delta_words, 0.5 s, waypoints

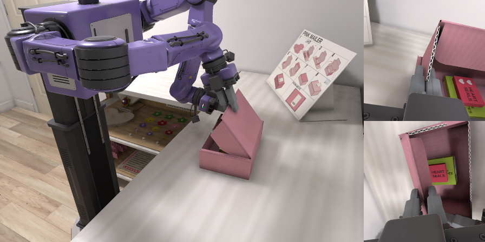R 136 364 704, 36 92 -18, -83 40 38, 15. L 177 436 818, 89 21 -40, -41 -1 -91, 6. Base. Camera 1336, -1 50 87, 100 3 0

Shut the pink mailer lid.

R left 1 down 3 tipaway 0 close 3 L left 1 up 1 tipaway 0 open 12 B500500500
